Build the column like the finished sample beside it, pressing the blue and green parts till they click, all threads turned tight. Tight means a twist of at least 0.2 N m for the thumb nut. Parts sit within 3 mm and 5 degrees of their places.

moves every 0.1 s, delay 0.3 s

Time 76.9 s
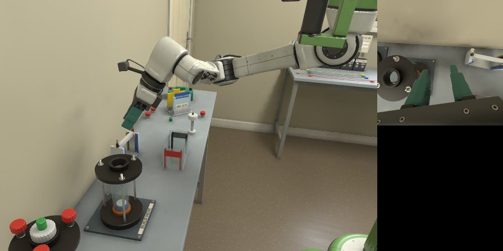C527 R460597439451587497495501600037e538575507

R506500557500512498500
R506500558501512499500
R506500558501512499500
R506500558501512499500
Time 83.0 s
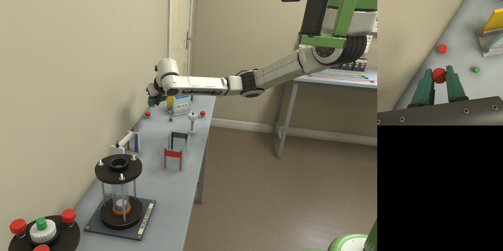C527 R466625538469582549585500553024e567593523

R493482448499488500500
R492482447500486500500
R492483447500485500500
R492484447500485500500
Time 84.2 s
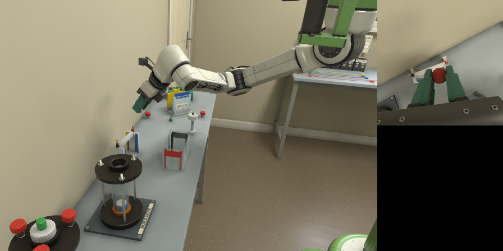C527 R460604474448582525544500590024e551587513

R491487446500488500500
R489490446499491500500
R487493447499494500500
R486496448500496500500
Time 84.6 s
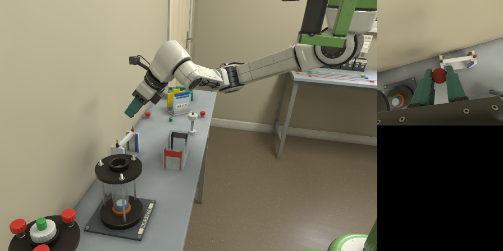C527 R458597449444582513522500597024e539581503

R485497448
R484498448500499501500
R484499449
R486502455
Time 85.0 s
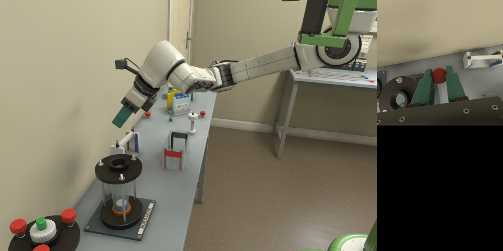C527 R453595426444582509516500599024e530576488

R489505463
R493513476
R496517488
R499513496
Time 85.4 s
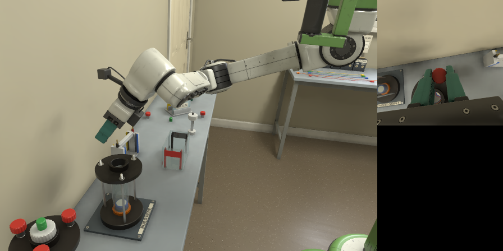C527 R448596407443582509516500599024e524571471

R500505499
hold
hold
hold
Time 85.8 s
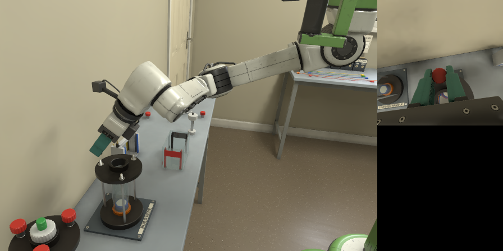C527 R447601403443582509516500599024e525573468

R501501500
R500503500
R500505500
R500505500
R501505500
R500505501
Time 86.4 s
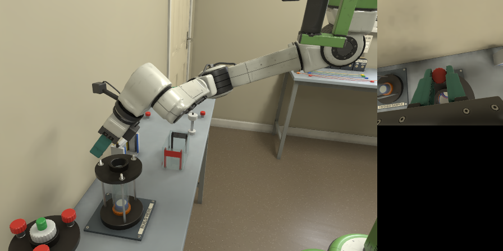C527 R447602403443582509516500599024e525573468

R500505501
R500505500
R500505500
R500504500
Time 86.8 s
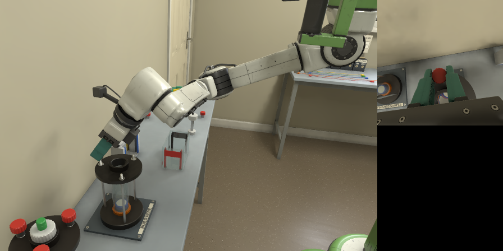C527 R447605404443582509516500599024e525575468

R501504500
R501504500
R500505500
R500505500
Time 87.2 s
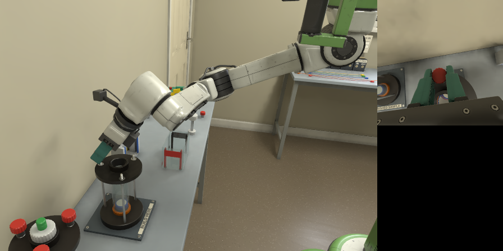C527 R447607404443582509516500599024e526576468

R501504500
hold
R500500500
hold
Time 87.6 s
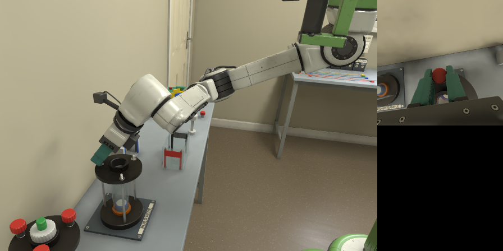C527 R447608404443582509516500599024e526576468

hold
hold
hold
hold
R501500500500500500510
R501500500500500500509
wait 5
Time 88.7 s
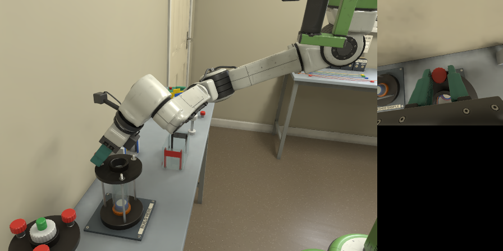C527 R447608404443582509516500599033e526576468

R500499500
R500498500497504495500
R501498500492510488500
R501497499488516483500
R502498499486521481500
R502498499486525481500
